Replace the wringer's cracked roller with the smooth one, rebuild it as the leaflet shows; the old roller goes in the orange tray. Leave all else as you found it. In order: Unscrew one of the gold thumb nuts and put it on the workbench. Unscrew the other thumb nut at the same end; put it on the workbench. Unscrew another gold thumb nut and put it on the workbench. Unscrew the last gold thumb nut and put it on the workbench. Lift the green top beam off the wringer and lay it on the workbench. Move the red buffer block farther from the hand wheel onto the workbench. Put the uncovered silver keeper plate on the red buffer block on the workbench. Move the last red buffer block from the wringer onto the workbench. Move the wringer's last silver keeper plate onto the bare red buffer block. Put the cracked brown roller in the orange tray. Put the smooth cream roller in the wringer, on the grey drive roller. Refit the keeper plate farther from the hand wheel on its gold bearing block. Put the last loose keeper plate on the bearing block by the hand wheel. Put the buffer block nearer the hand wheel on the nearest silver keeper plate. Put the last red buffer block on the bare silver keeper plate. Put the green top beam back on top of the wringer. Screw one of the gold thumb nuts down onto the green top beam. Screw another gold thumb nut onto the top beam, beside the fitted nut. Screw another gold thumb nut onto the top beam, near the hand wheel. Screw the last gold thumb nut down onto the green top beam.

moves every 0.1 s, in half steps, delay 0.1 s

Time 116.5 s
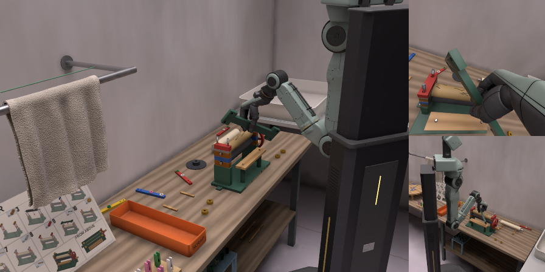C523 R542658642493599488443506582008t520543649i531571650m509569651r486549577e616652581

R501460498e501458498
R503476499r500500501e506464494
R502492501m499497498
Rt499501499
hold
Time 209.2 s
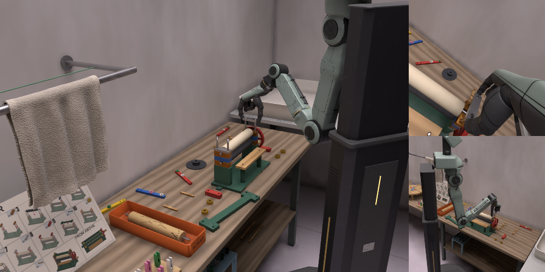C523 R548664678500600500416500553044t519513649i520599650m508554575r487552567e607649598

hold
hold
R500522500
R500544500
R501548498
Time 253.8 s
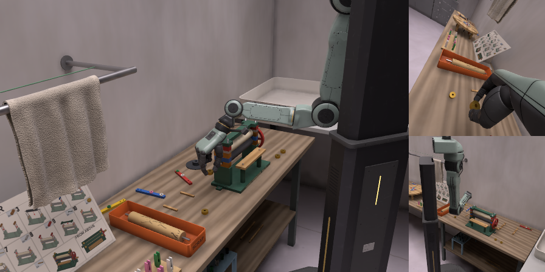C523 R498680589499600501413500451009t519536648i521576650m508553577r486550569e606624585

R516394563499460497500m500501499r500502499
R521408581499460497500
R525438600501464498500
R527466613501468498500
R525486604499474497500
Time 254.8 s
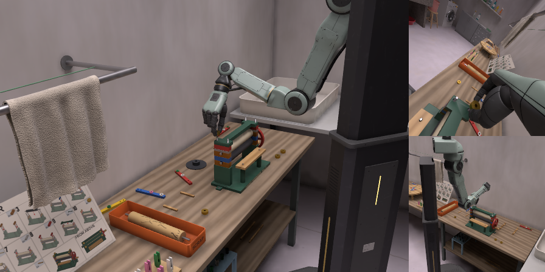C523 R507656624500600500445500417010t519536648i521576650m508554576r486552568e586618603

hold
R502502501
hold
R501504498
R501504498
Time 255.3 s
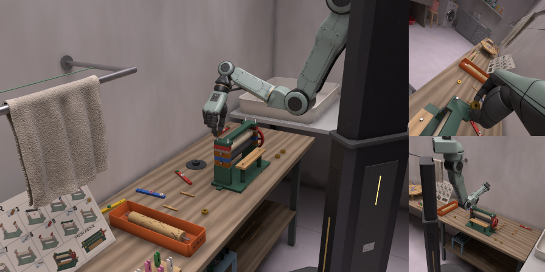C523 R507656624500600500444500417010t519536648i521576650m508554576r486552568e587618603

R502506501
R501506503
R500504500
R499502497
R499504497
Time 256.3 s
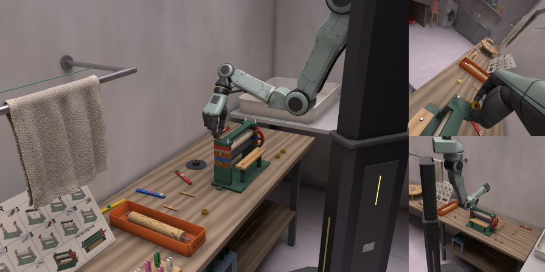C523 R507658624501600500444500417010t520536648i521575650m508554576r486552568e587618603

R500506500
R500512500
R501512498
R501508498500504500500
R501504498500532500500
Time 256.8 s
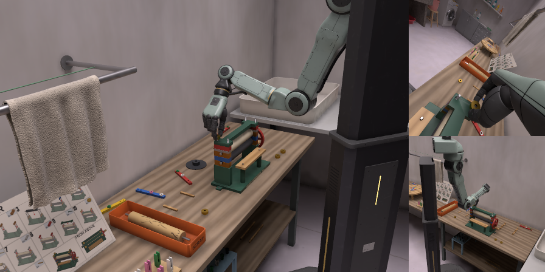C523 R507661624500600500444500417010t520536649i521575650m508554576r486552568e587619603

R501500498499558502500
R503500499499544502500
hold
hold
hold
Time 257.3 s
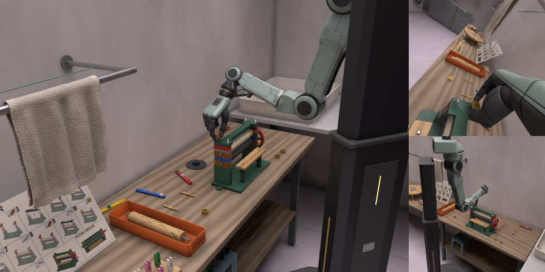C523 R507661624500600500423500436010t519536649i521575650m508554576r486552568e594621598

Rt502511497i501490497
Rt500504499i500496499
Rt499500500i500501500
Rt500499500
hold
Rt501499500i500501500
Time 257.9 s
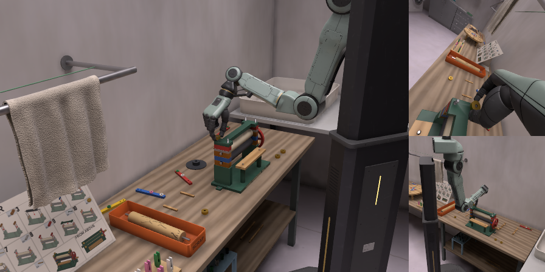C523 R507661624500600500423500436013t518534649i521577650m508554576r486552568e594621598

Rt501497500i500503500
Rt501493500i499507500m500498503r500498503
Rt500495500i499505500m500499507r500497507
Rm500500507r500497508
Rm500501506r500499507
Rm500501504r500500505
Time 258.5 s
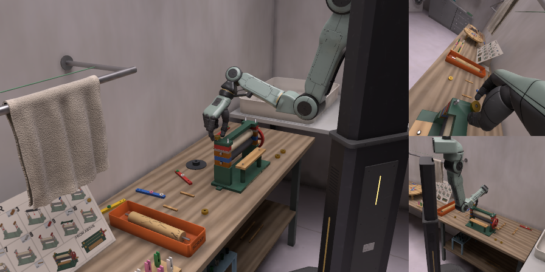C523 R507661624500600500423500436021t519528649i520584650m508553582r487549574e594621598

R502500501r500500503
R508498507m499500503
R514498520
R508498537
R504500550m500499502
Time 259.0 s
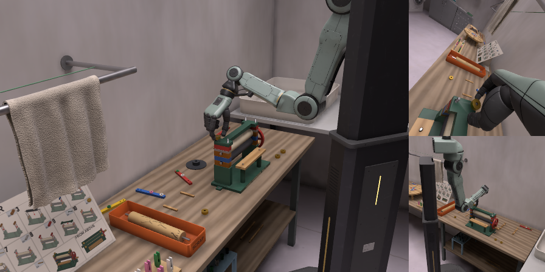C523 R508660626500600500423500436022t519528649i520586651m508554587r487549579e595621598

R518500544i500493499
R540500524i501490498
R549500492i502489498
R545500461501500498500i501490498
R516502446
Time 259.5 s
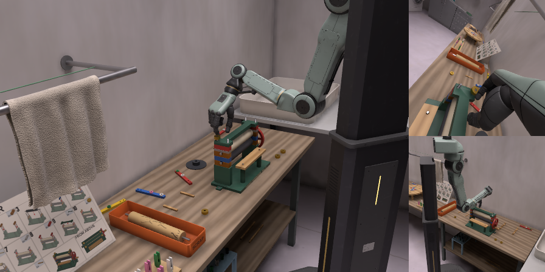C523 R514660634499600499423499437020t519528649i520582649m508552589r487549579e596621600

R482502454i500501501
R460502482i499504501
R453502513
R465500539
R485498556i498499500
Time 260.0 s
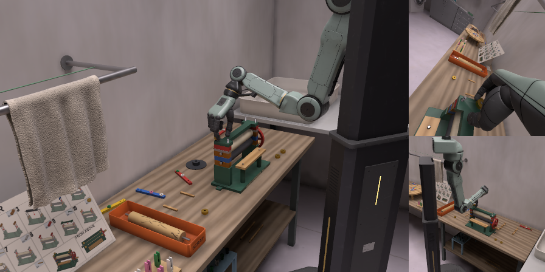C523 R510661626501600500423500436023t519528649i521588650m508553589r487549579e594621599

R517500548i499493499
R541500529i500491499
R551500492i501489499
R545500461i501490499
R516502446i500496500
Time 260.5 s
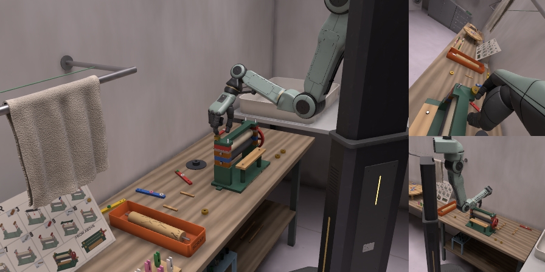C523 R514660634500600500422500437020t519528649i520582650m508552589r487549579e596621600

R484502454i500501500
R462502482i500503500
R453502513
R465500541i498505501
R484500558
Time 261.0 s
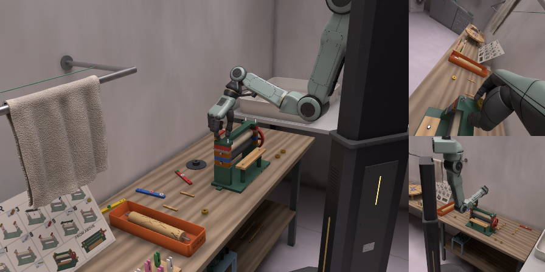C523 R511661625501600500423500436021t519528649i522584650m508553589r487549579e596622597

R517500550
R541500527i500491499
R551500492i501490499
R545500461i501490498
R518502447i500496499
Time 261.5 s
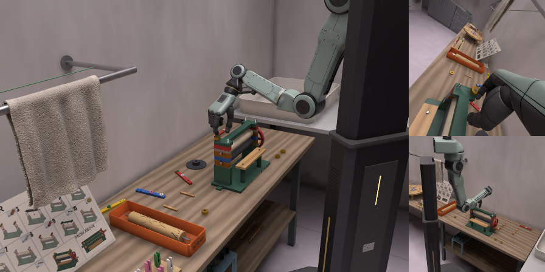C523 R514661634500600500422500437020t519528649i520583650m508552589r487549579e596621600

R486502455i499501500
R462502482i499503501
R452502511i499503501
R463500540i499505501
R484500558i498501500
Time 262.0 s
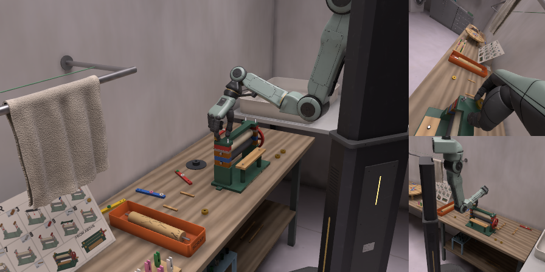C523 R510661626501600500423500436022t519528649i520587651m508553589r487549579e594621599

R517500550i499494499
R543500530i500492499
R551500492i501490498
R545500461i501490498
R518502447t501501500
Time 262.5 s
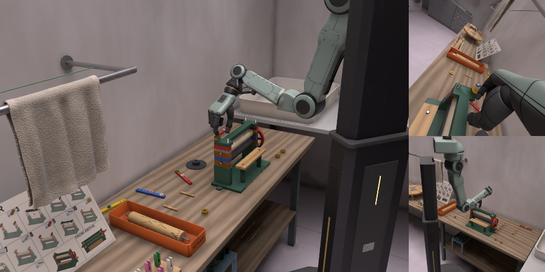C523 R515661633500600500422500437019t519528649i520580649m508552589r487549579e599622597

R486502455i500501500
R462502482i499503501
R453502513
R465500541i499504501
R484500558i498500500
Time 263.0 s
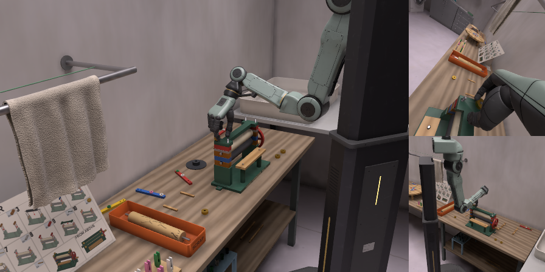C523 R511661625501600500423500436021t520529649i521585650m508553589r487549579e596622597

R517500550i499493499
R543500528i500491499
R551500492i501490499
R545500461i501490499
R516500446
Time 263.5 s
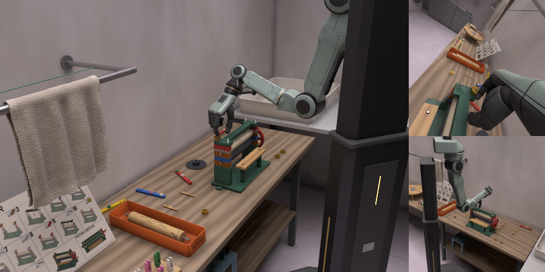C523 R515661633500600500422500437019t520529649i520581650m508552589r487549579e599622597

R484502454i500501500
R461502484i500503500
R453502507
R459498509i498505501
R470498500
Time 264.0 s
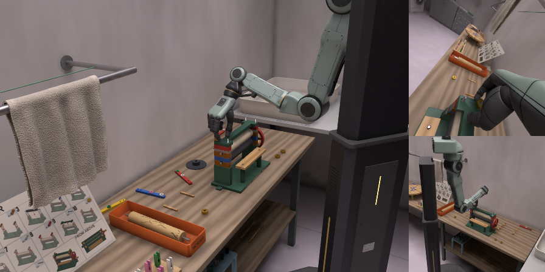C523 R509661625501600500423500436020t520529649i521584650m508553589r487549579e595621598

R486500497i498500500
Ri500499500
R501500496
hold
R504500499
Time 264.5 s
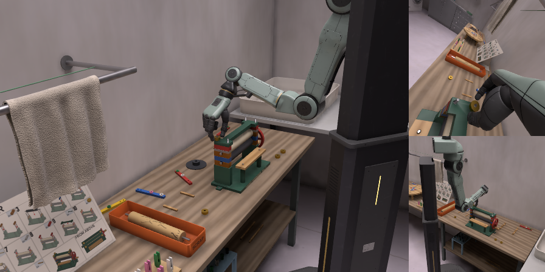C523 R507661624500600500423500437020t520529649i520584650m508552589r487549579e594621598

R520500498
R530500500
R508498520
R475498536
R454500518
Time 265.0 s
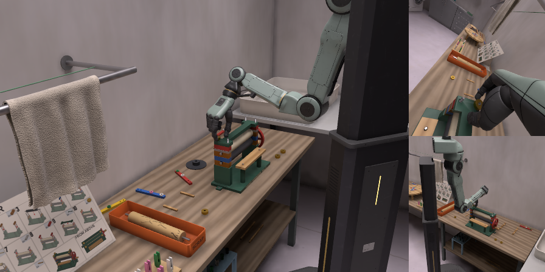C523 R509661626500600500423500436022t520529649i520588651m508553589r487549579e594621599

R457502485i500494499
R490500461
R527498452i500499500
R548498478
R543500517
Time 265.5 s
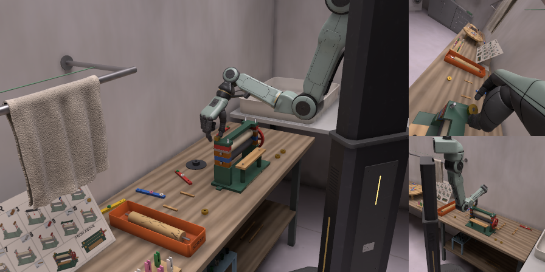C523 R507661621501600500423500437023t518526649i520583650m508552589r487549579e596622596

R508502545
R471502547
R453500520
R459500484i499495499
R494498458
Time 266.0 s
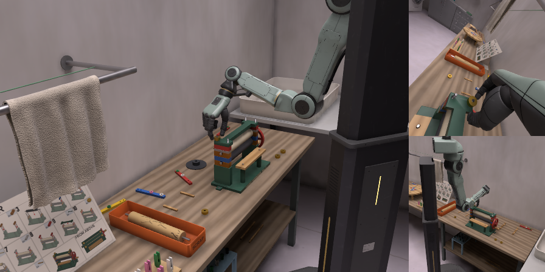C523 R504661627500600500423500437021t520529649i520584650m508552589r487549579e591620600

R529498453
R545498480i500501500
R541500516i500501500
R508502543
R473502548i500499500
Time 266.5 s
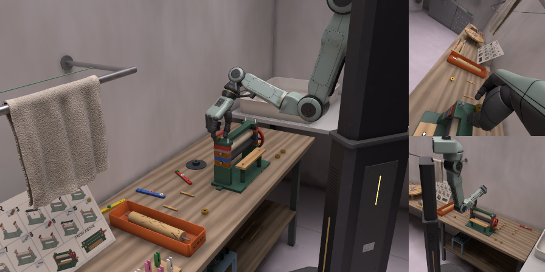C523 R511661624500600500423500437021t520528649i520584650m508552589r487549579e596622597

R453500520
R457500483i500494499
R492498457i500498500
R528498455
R546498482
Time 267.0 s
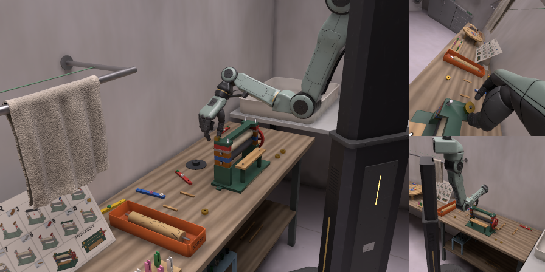C523 R504661623501600500423501437025t517524649i520584650m508552589r487549579e594621597

R541500516t502505500
R508500543t500501500
R473502548
R453500520i499498499
R457500485
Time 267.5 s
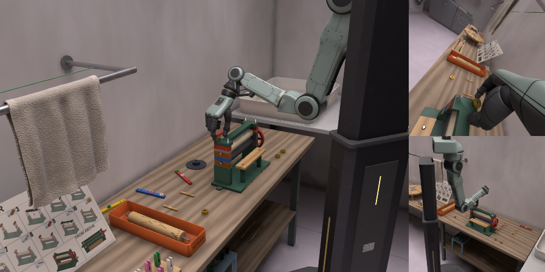C523 R508661627500600499423500436022t520529649i520588651m508553589r487549579e594621599

R491498459
R528498455
R547500480
R541500516t504505499
R508500543t501501499
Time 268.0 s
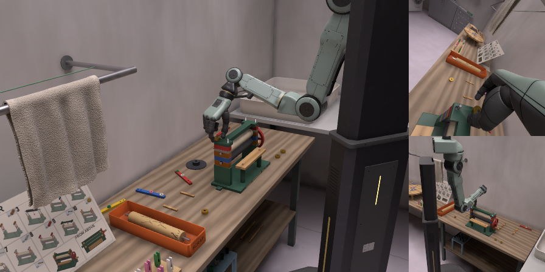C523 R508661621500600500423500437021t519528649i520584650m508552589r487549579e597622596

R473502548
R453502520t499499500
R457500485i500494500
R492498457i500498500
R525498453
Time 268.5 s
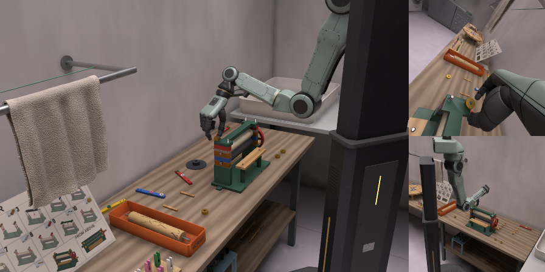C523 R503661626501600500423500437021t519528648i520584650m508552589r487549579e591620600

R527500484t503503500
R512504519t504506500
R500504525t501502500
hold
R499500502
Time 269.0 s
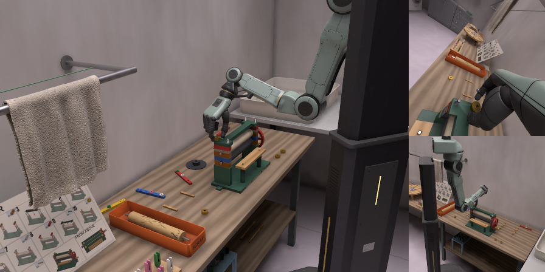C523 R507662625500600500423500437020t520529649i520583650m508552589r487549579e594621598

hold
hold
hold
Rt500502500i500497500
Rt500506500i501494500
